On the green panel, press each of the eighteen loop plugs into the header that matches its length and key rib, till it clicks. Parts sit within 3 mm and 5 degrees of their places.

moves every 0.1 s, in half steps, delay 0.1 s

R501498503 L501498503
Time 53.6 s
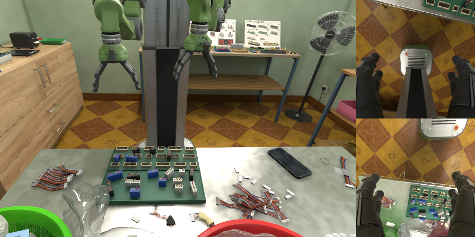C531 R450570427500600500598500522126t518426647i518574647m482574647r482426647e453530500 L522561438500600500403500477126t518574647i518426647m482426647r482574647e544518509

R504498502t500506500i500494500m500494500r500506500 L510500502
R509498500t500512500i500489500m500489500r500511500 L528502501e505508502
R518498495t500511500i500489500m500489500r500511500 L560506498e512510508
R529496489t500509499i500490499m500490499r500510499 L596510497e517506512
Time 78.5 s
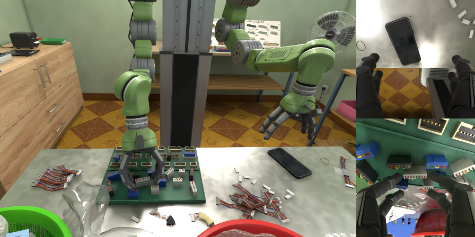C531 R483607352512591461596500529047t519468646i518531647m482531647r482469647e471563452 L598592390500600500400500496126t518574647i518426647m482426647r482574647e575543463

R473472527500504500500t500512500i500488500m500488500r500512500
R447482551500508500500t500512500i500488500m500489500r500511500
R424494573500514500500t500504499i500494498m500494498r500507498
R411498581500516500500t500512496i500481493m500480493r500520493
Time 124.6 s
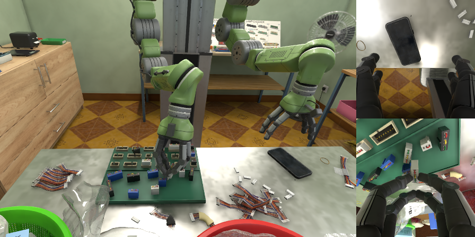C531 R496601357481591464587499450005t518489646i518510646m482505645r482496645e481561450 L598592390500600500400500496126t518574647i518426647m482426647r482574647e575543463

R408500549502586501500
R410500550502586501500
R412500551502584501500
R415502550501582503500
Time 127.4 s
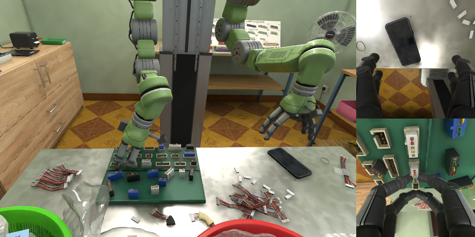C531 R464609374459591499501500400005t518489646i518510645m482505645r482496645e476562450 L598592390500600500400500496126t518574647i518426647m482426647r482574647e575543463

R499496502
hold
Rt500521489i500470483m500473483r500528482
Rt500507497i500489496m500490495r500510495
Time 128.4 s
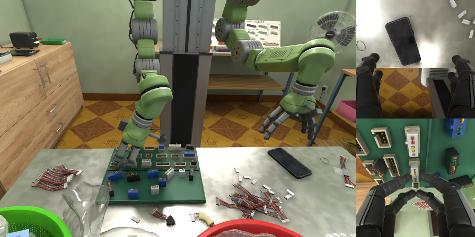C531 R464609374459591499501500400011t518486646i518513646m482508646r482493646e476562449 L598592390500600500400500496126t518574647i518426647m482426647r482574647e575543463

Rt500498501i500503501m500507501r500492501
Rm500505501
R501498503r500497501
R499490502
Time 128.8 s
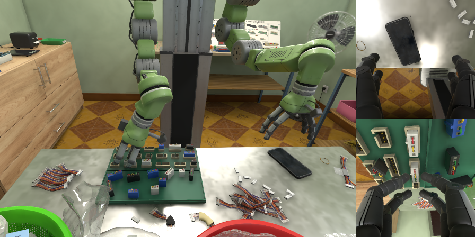C531 R464609374459591500501500400019t518483647i518517647m482516646r482484646e476562449 L598592390500600500400500496126t518574647i518426647m482426647r482574647e575543463

R500480500r500499500
R505472489
R510472472
R522482440
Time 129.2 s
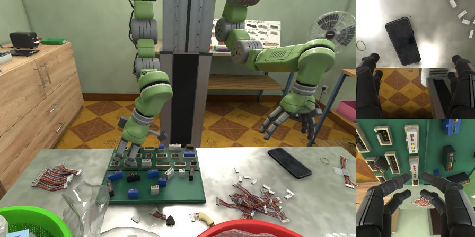C531 R465606373459591499501500400019t518483647i518517647m482516646r482483647e476561448 L598592390500600500400500496126t518574647i518426647m482426647r482574647e575543463

R532492413500498500500
R536498400
R534498404499498497500
R528498427
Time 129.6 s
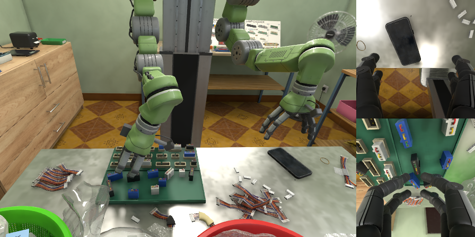C531 R471604354458591500502501400019t518483647i518517647m482516646r482483647e482549427 L598592390500600500400500496126t518574647i518426647m482426647r482574647e575543463

R518500455496498498500
R508500482
hold
hold
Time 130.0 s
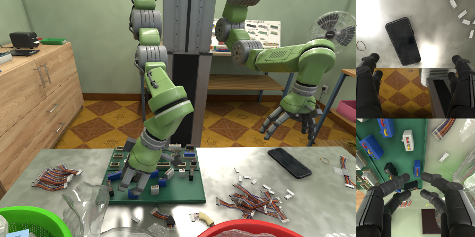C531 R475604345459591500502501400019t518483647i518517647m482516646r482483647e483544421 L598592390500600500400500496126t518574647i518426647m482426647r482574647e575543463

hold
R494506499498502499500
R493512497500504500500
R495516498
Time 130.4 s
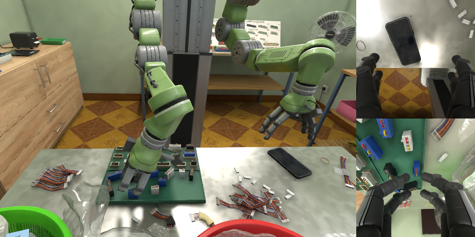C531 R475604345459591499502500400019t518483647i518517647m482516646r482483647e483544422 L598592390500600500400500496126t518574647i518426647m482426647r482574647e575543463

R496514500
R498516504
R499512502t500503500i500497500m500498500r500503500
Rt500505500i500494500m500496500r500505500
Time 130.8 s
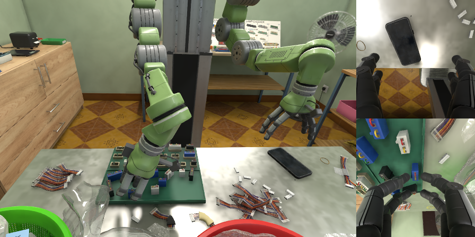C531 R474608345459591500501500400019t518483647i518517647m482516646r482483647e483543420 L598592390500600500400500496126t518574647i518426647m482426647r482574647e575543463

R498502504t500505500m500495500r500505500
Rt500505500i500494500m500495500r500505500
Rt500501500i500499500m500495500r500505500
Rm500495500r500505500
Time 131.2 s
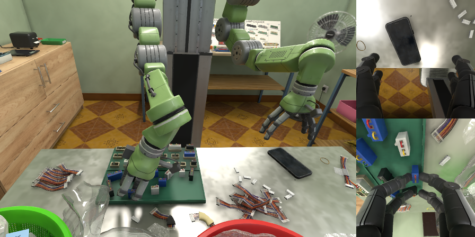C531 R474609345459591500501500400009t518488647i518513648m482511647r482489647e483543420 L598592390500600500400500496126t518574647i518426647m482426647r482574647e575543463

Rm500495500r500505500
Ri500499499m500495500r500505500
Rt500512495i500483492m500486493r500514493
Rt500523488i500468482m500473482r500527482
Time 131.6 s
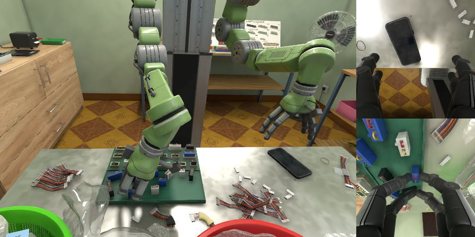C531 R474609345459591500501500400009t518487647i518513647m482507647r482493647e483543420 L598592390500600500400500496126t518574647i518426647m482426647r482574647e575543463

R499496502t500529482i500460473m500464472r500536472
R499482502i500461474m500465474
R498468504t501528484r500535474
R493460516t501527484
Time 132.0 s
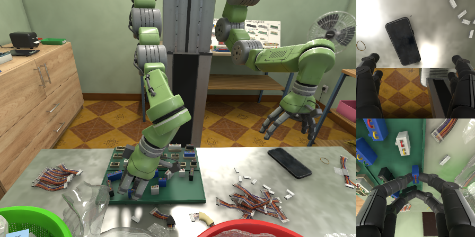C531 R474608345459591500501500400005t518490646i518511646m482505645r482495645e483543420 L598592390500600500400500496126t518574647i518426647m482426647r482574647e575543463

R483458534
R467474564
R454488589500500500500
R447500604
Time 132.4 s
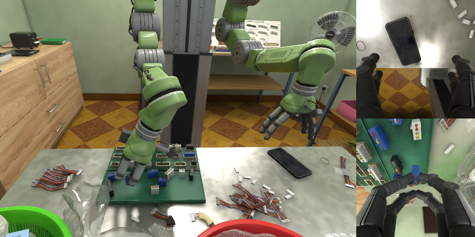C531 R470601354460591499501499400005t519490646i518511646m482505645r482495645e479553433 L598592390500600500400500496126t518574647i518426647m482426647r482574647e575543463

R447502605502498501500
R447516604
R450528598
R460528576
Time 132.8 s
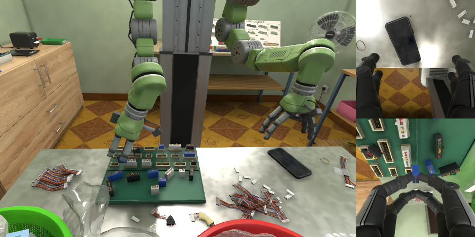C531 R459602375460592498503499400005t519490646i518511646m482505645r482495645e473563453 L598592390500600500400500496126t518574647i518426647m482426647r482574647e575543463

R474520548502500501500
R488510523
hold
hold
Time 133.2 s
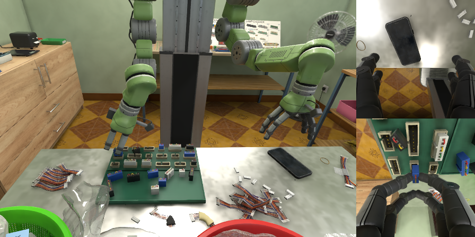C531 R454606384460592498503499400005t519490646i518511646m482505645r482495645e472565460 L598592390500600500400500496126t518574647i518426647m482426647r482574647e575543463

hold
hold
R501500503500498504500
R501502503500496509500
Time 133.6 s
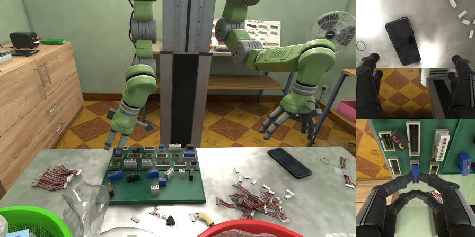C531 R454606384460592499503500400005t519490646i518511646m482505645r482495645e472565460 L598592390500600500400500496126t518574647i518426647m482426647r482574647e575543463

R499506502
R497510501
R497516503
R494522504
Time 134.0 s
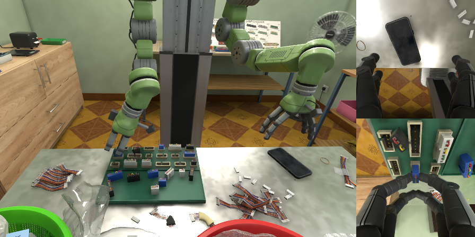C531 R454608384456590498505500400005t519490646i518511646m482505645r482495645e472566460 L598592390500600500400500496126t518574647i518426647m482426647r482574647e575543463

R492526503
R491530505
R491528505
R494518504
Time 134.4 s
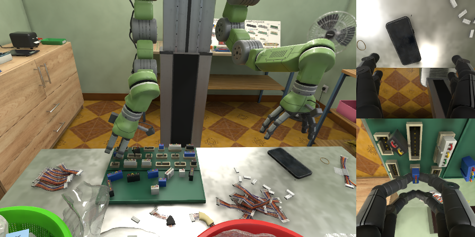C531 R454610383457590497505499400005t519490645i518511646m482505645r482495645e472566460 L598592391500600500400500496126t518574647i518426647m482426647r482574647e575543463

R497506503
R501494503
R501492503
R501494503499500502500
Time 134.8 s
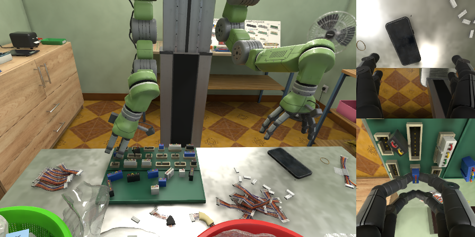C531 R454609384457590498505500400005t519490645i518511646m482505645r482495645e472566460 L598592390500600500400500496126t518574647i518426647m482426647r482574647e575543463

hold
hold
Rt500521489i500469482m500473482r500528482
Rt500507497i500488495m500490495r500510495
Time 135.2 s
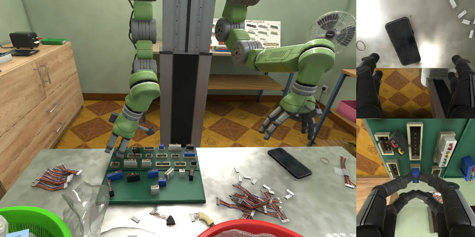C531 R454609384456590498505500400006t519489646i518511646m482505645r482495645e472566461 L598592390500600500400500496126t518574647i518426647m482426647r482574647e575543463

Rt500499500i500501500m500501500r500499500
hold
Rt500499500i500501500m500501500r500499500
Rt500499499i500501499m500501499r500499499
Rt500495500i500504500m500506500r500494500
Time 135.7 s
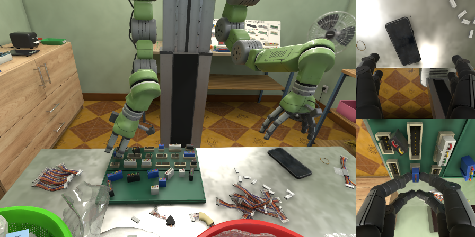C531 R454609384456590498505500400011t519487646i518514647m482508646r482493646e472566461 L598592390500600500400500496126t518574647i518426647m482426647r482574647e575543463

Ri500504499m500508500r500492500
Ri500503500m500508501r500492501
Rt499500500i500501500
R499496502i500500501
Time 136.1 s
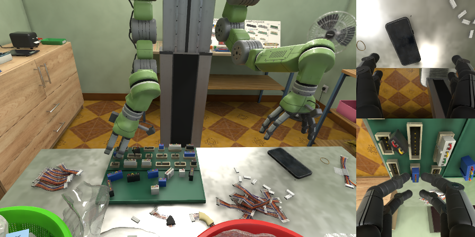C531 R454609384456590498505500400019t519483646i518518646m482516646r482484646e472566460 L598592390500600500400500496126t518574647i518426647m482426647r482574647e575543463

R499490502
R505482504500494500500t500499500i500501500m500502500r500498500
R526474510501468498500
R549474517502438496500
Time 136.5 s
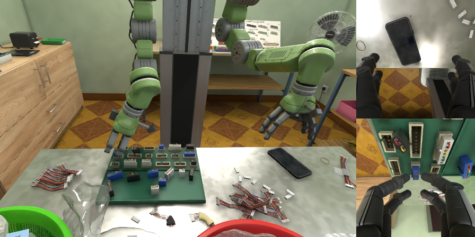C531 R456606384457590494514500401020t518482646i518518647m482517646r482483646e472566463 L598592390500600500400500496126t518574647i518426647m482426647r482574647e575543463

R562486523502424495500
R562498523502426496500
R540502513501452498500
hold
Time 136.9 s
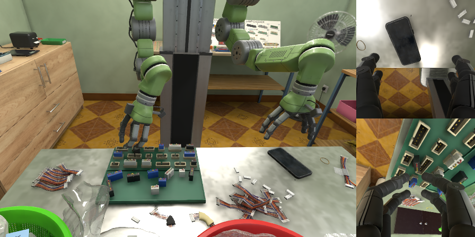C531 R468604388466591476558500419021t518482646i518519647m482518646r482482646e471568474 L598592391500600500400500496126t518574647i518426647m482426647r482574647e575543463

hold
hold
R499512502499500497500
R499524502499498497500
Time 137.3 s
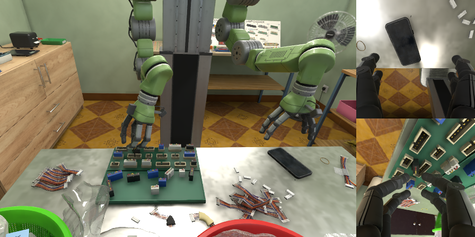C531 R468605387467591476559500419021t518482646i518519647m482518646r482482646e471568475 L598592390500600500400500496126t518574647i518426647m482426647r482574647e575543463

R497526501
R497518501t500502500i500497500m500498500r500502500
R499508502t500504500i500495500m500496500r500504500
Rt500504500r500504500
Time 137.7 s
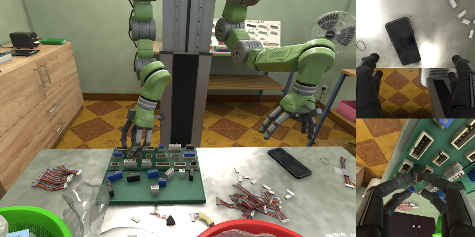C531 R468609387468592476560500420016t518484646i518516647m482516646r482484646e471569476 L598592390500600500400500496126t518574647i518426647m482426647r482574647e575543463

Rt500504500i500495500m500496500r500504500
Rt500504500i500495500m500496500r500504500
Rt500499500i500500499m500496500r500504500
Ri500500499m500496500r500504500
